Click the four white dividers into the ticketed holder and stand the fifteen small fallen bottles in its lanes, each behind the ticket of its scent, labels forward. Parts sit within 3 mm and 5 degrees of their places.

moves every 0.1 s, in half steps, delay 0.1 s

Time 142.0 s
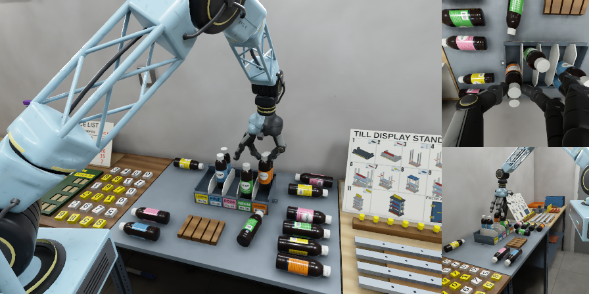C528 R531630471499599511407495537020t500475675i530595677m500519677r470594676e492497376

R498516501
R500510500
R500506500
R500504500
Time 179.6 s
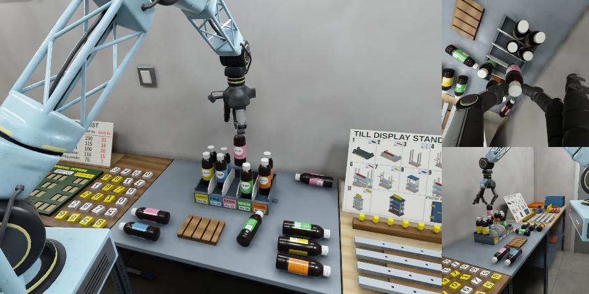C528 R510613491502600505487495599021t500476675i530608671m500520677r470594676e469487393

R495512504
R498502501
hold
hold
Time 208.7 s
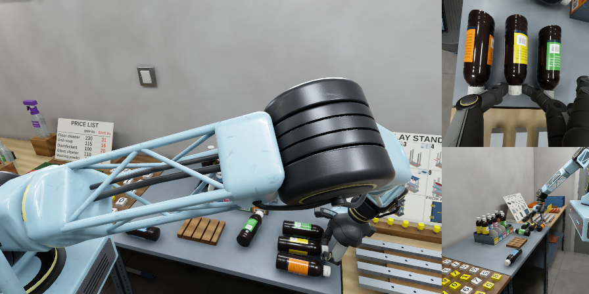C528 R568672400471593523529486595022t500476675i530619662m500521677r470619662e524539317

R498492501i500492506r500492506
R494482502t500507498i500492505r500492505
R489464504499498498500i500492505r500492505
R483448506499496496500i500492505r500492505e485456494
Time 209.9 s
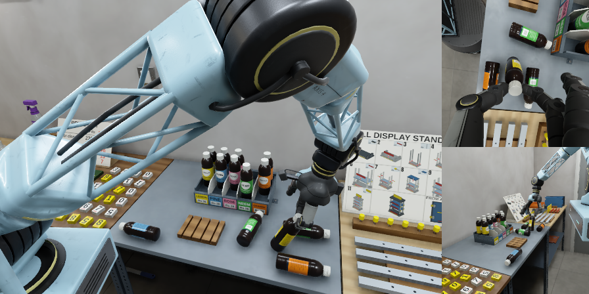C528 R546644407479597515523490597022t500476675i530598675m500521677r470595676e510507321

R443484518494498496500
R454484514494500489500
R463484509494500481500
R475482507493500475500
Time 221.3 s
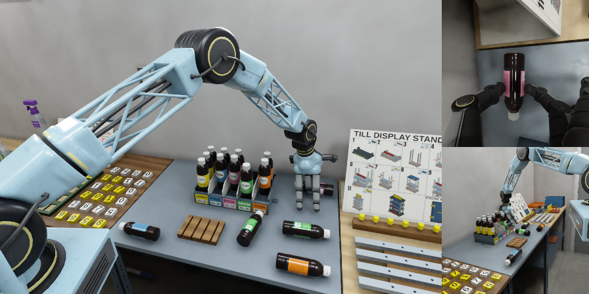C528 R581668477530594517462528412036t500468676i530624657m500528678r470625657e490530411

R492480503491498511500
R486456509484496520500
R477452520479496526500t500501500
R467466528476496529500t500498500
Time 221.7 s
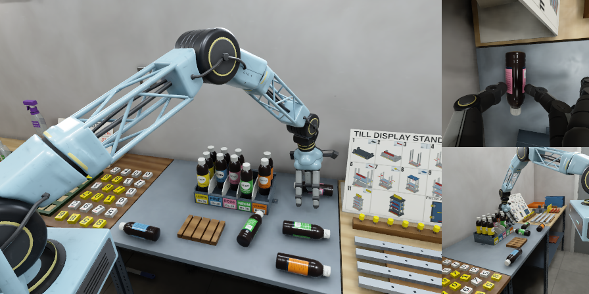C528 R579664478523597512461520410033t500472676i530624657m500529678r470625657e490530411

R462478532477494531500
R462484530478494529500
R464502525484498520500
R467522520491500511500
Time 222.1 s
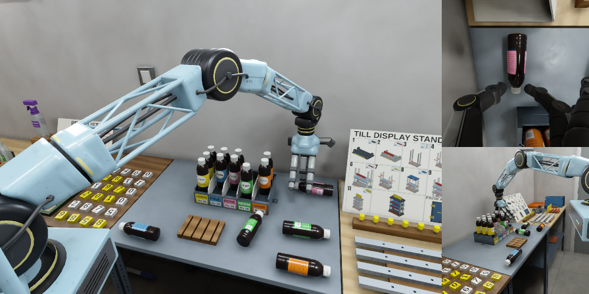C528 R572658483502600496463497407035t500470676i530625657m500528678r470625657e491543416

R479522512496500506500
hold
hold
hold
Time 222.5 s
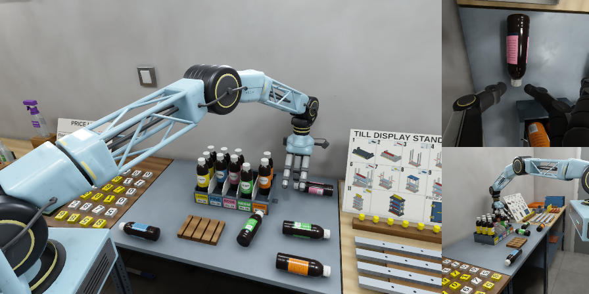C528 R567662486497600491463490408035t500470676i530625657m500528678r470625657e491551419

hold
hold
hold
R500498500
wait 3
R497518497500498500500
R495538491500496500500t500502500m500499500
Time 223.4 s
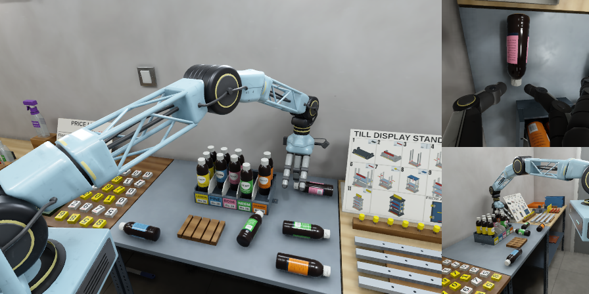C528 R567662486497600491463491408035t500470676i530625657m500528678r470625657e491550418

R495548491m500498500
R498542494500498500500t500505499i500496503m500494499r500497502
R499528496t500503500i500501500m500498500r500499500
R500512500t500505500i500501499m500496500r500501499
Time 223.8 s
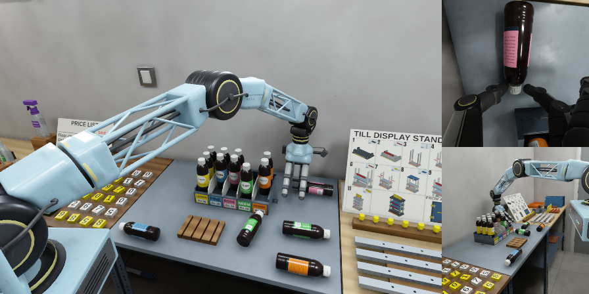C528 R566671484497600491465490407029t500473676i530623659m500525678r470623658e491554419

Rt500505500m500496501
Rt500504500
Rt500501500m500499500r500499501
Rt500503499i500497503m500495498r500496503
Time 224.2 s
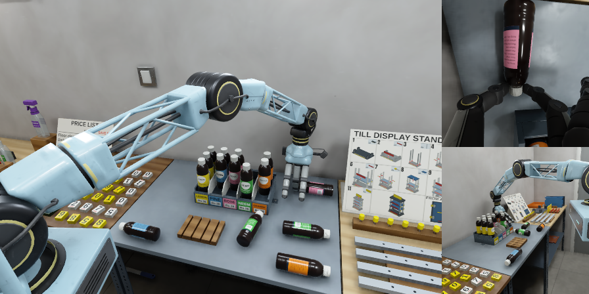C528 R566672484497600491465490407024t500476676i530624657m500523679r470625656e491555419

Rt500506498i500493506m500490496r500493506
Rt500507497m500489496r500493506
Rt500509497i500492506m500488496r500492506
R498492501i500492506r500492506
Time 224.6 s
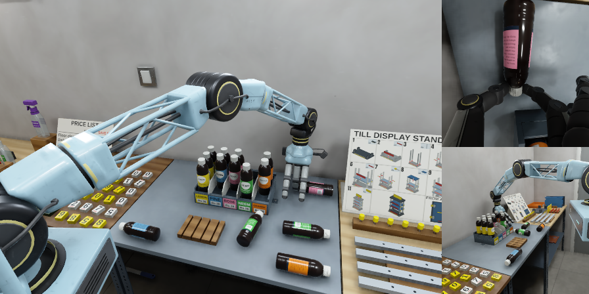C528 R566672484497600491465490407022t500477676i530618662m500522678r470618662e491555419

R497478499t500508498i500492506r500492506
R494456502499500496500i500492505r500492505
R492438503497498491500i500492505r500492505
R492420503495498485500i500492505r500492505e464420506
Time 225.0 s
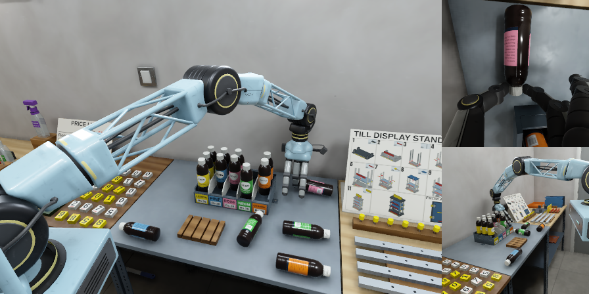C528 R566666485499600491465491407021t500477676i530609669m500522678r470608669e490551419

R500412500493498479500i500492505r500492505e461418505
R515416495493498479500i500492504r500492504e462434507
R530428488494500481500
R549448481495500485500
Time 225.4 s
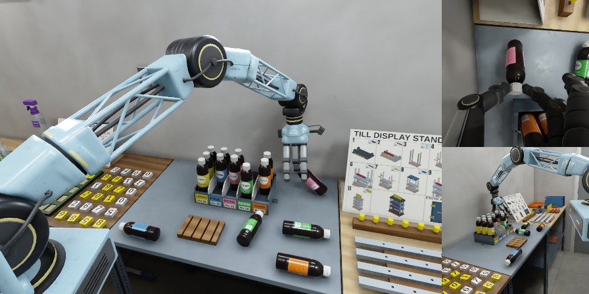C528 R567649484513598487465492407021t500477676i530599674m500522678r470599675e482535420

R560464477i500496501r500497501
R560478477501500502500
R553484482506500511500
R541482484508500518500
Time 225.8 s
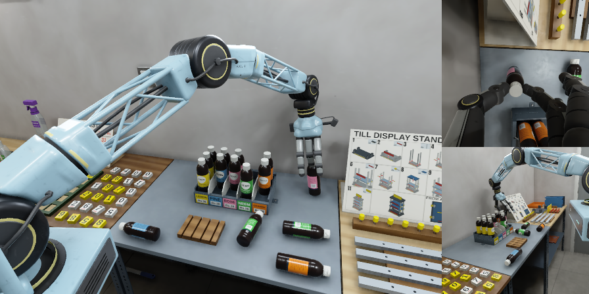C528 R579641479515598486465492407022t500477676i530594676m500522678r470595676e485535418

R530482488508500525500
R517484494508500523500
R509490497508500516500
R502492499505500509500
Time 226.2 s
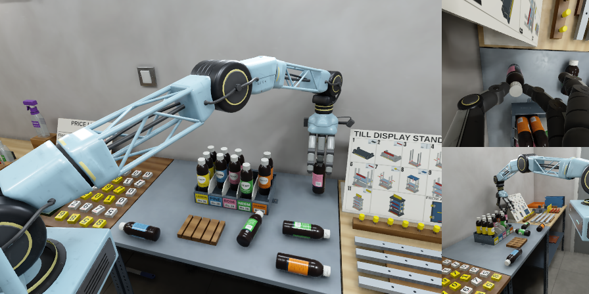C528 R585638478500600492466492406022t500477676i530594676m500522678r470595676e496547412

hold
hold
hold
R492490494500496500500t500509496i500501500m500486495
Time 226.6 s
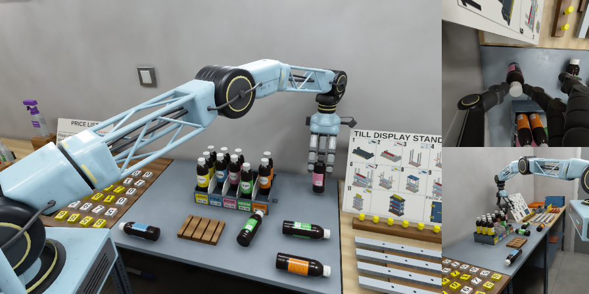C528 R585638477497600493466493406022t500477676i530594676m500522678r470595676e498550410

R483478489500492500500t500514495i500502500m500480492r500501500
R469464483500484500500i500501500m500479492
R456458477500478500500t500514495m500478492r500499500
R448456471500470500500
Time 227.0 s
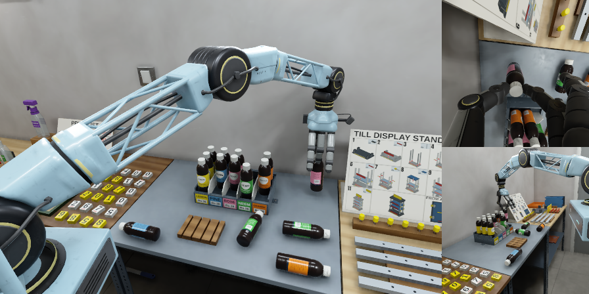C528 R580633475498600493475493403021t500478676i530596676m500522678r470596676e495539409

R440456466500464500500
R435456465501462502500e464396464
R428458463501456502500e464400457
R420462458499448503500e459402453
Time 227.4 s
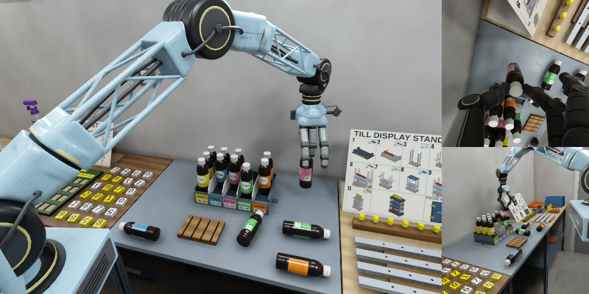C528 R567625468500600494502494400020t500478676i530595676m500522678r470594676e487515403

R409462455499442503500
R400462454499438503500
R393464452499434504500
R389468453499432504500
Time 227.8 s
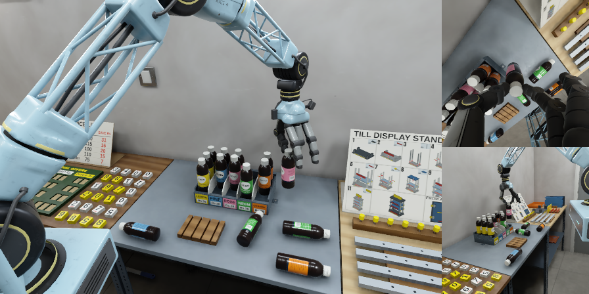C528 R547617458502600494545494411020t500478676i530595676m500522678r470594676e477493393

R386472457499432504500e450424439
R382474464499432503500e450434441
R383480472499432503500
R386488488499432504500
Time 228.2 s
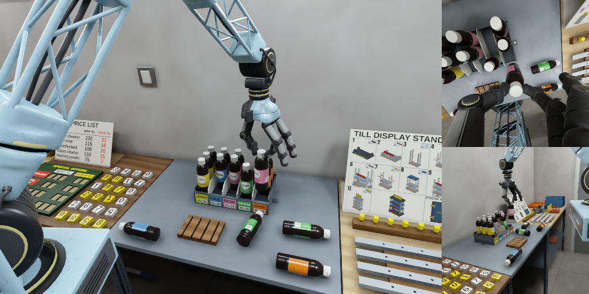C528 R522612449504600496583494445020t500478676i530595676m500522678r470594676e465476380

R396496510498434505500
R416508537497438503500
R438518559499444503500
R463524570499456503500e524528534
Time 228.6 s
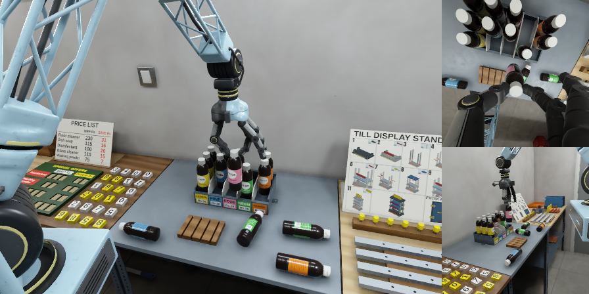C528 R502612453505600497599495491020t500478676i530595676m500522678r470594676e457470376

R485524567499468503500
R498518549501482502500
R502510531501492502500
hold
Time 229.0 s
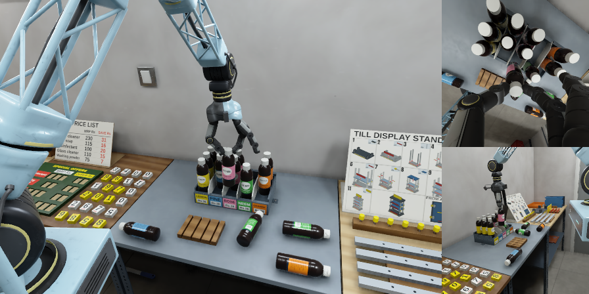C528 R499617466504600497599496512020t500478676i530595676m500522678r470594676e461476383

hold
R500498500502500499500
hold
R500498500
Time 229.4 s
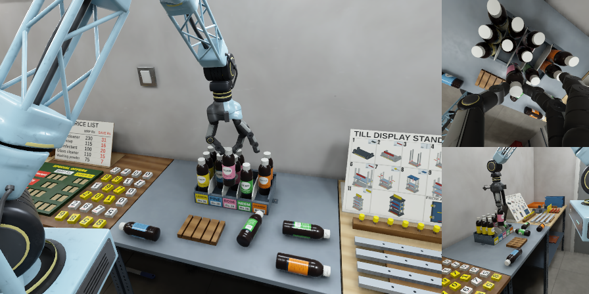C528 R499617467504600497599496513020t500478676i530595676m500522678r470594676e462477384

R503498501
R502498506499500498500
R503500509497498497500
R503506516497498497500
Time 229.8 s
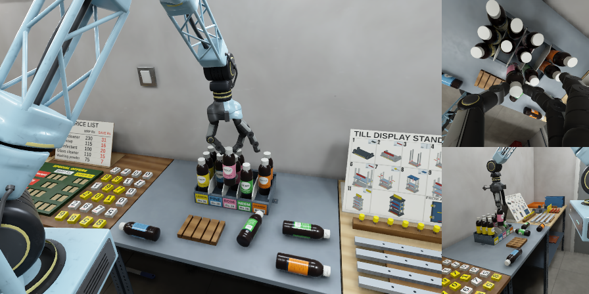C528 R499617468505600497599495513020t500478676i530595676m500522678r470594676e462477385

R506512517497500497500
R505522513
R503530509
R502538506
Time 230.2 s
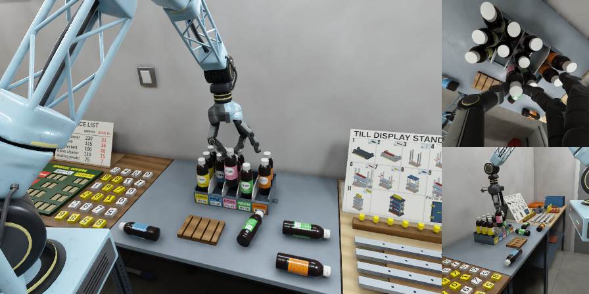C528 R500621471507600495599494513020t500478676i530595676m500522678r470594676e463480389

R501544502
R498546501
R499540498e515520514
R499522498
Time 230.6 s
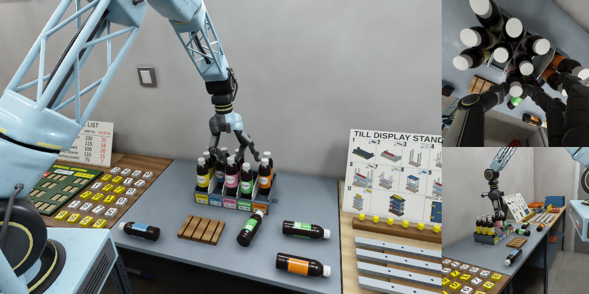C528 R500631471507600495599494513020t500478676i530595676m500522678r470594676e465484393

hold
hold
hold
R501502497
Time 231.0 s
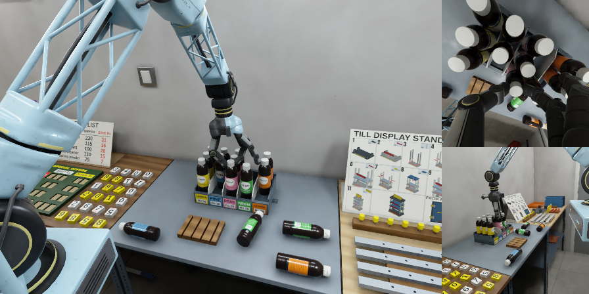C528 R500632471507600495599494513020t500478676i530595676m500522678r470594676e466486394

R501504497502500499500
R499506498
R499506498
hold
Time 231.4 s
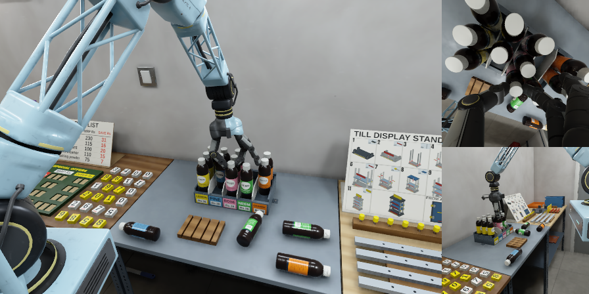C528 R500634471507600496599494513020t500478676i530595676m500522678r470594676e466486394

hold
R500498500
R500494500
R499494498
hold
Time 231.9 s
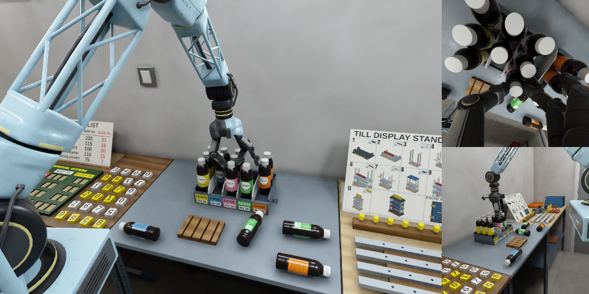C528 R500634471507600496599494513020t500478676i530595676m500522678r470594676e466486394

R499498498
R500502500
R500504500
R500504500
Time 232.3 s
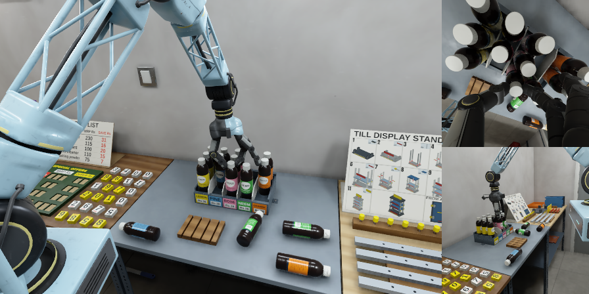C528 R500633470507600496599494513020t500478676i530595676m500522678r470594676e466486394

R500502500
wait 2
R499506498t500507498m500489496
Rt500499500m500499500
Rm500501500
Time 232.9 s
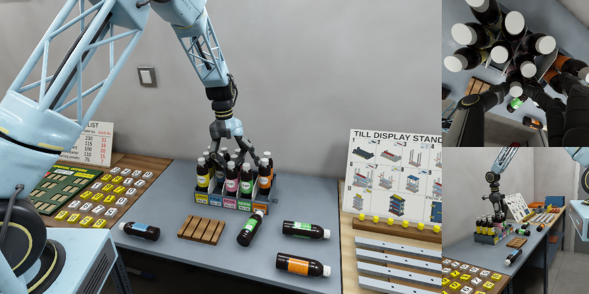C528 R500634470507600496599493513021t500478676i530595676m500522678r470594676e466486394

R500504500t500499500
R500494500t500499500m500501500
R497478499i500502499m500499500r500502499
R489454498500496500500t500496500m500503500
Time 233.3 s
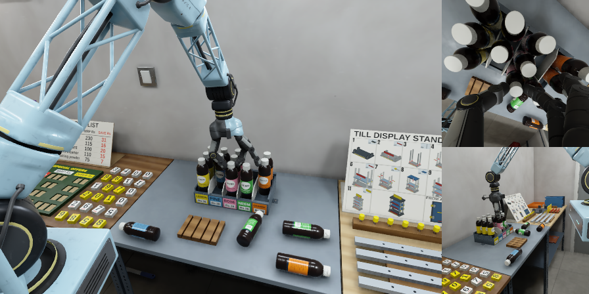C528 R500633470507600496599494513025t500476676i530595676m500524678r470594676e466486394

R474436492498492501500t500494500i500513493m500505500r500513494
R441438482495482498500i500520489r500516491
R411458474492474496500i500520488m500502500r500520488e447454476
R388486469492468494500i500515489r500517488e446462485
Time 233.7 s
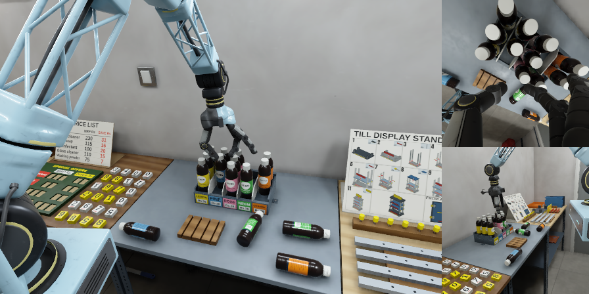C528 R491622467509599495597493523034t500471676i530611668m500529678r470607669e460478389

R383508466490464495500r500513490e446472495
R380524465490464495500i500505496r500508494e446480508
R380534465492464494500i500508493e448486516
R384540464492464494500r500502498e448492522
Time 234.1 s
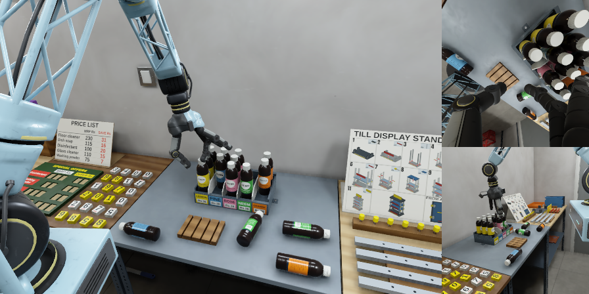C528 R466624460515598492587491548035t500470676i530619662m500529678r470624658e448471388

R387544465491466492500i500505496e449498530
R387548467493466492500
R389552466496464493500r500505496
R393554465496466493500r500505496
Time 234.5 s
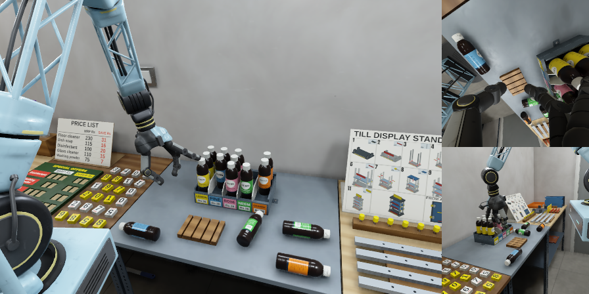C528 R442634452524597492571489569035t500470676i530624657m500529678r470620661e436470394

R395554466495466491500e448522552
R401556470495468491500e449528554
R407556470497470492500e437530556
R407556470497470492500e424532556
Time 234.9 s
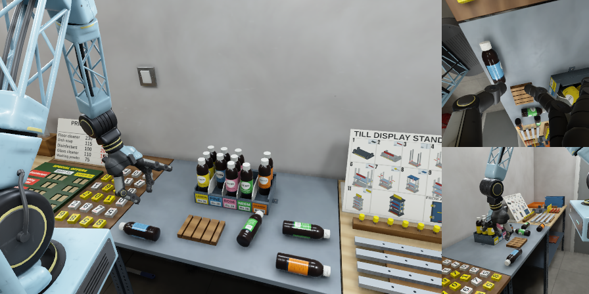C528 R420646446532595495551487585035t500470676i530625657m500529678r470625657e423475405

R407560470497472492500e418540558
R419560475500476494500e421544554
R440554480501486496500
R462538488500494500500
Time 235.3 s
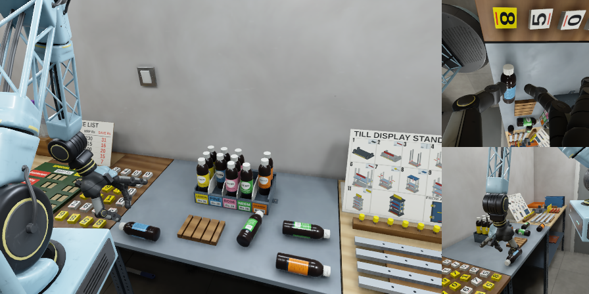C528 R402659440537593501533486593035t500470676i530625657m500529678r470625657e406483417

R484520495
R496504499
hold
hold
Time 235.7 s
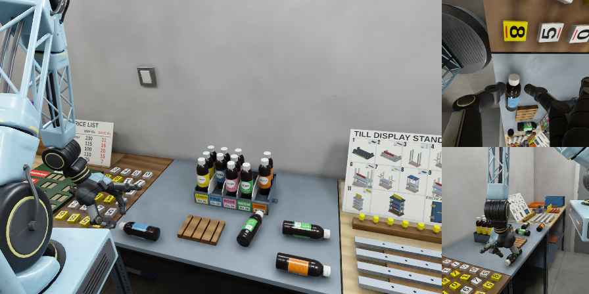C528 R398663439537593501532486594035t500470676i530625657m500529678r470625657e401487421

R506518500
R512536498t500502500m500498500
R514544497i500499501m500496499r500499501
R514540497t500505499i500495504m500492498r500496503
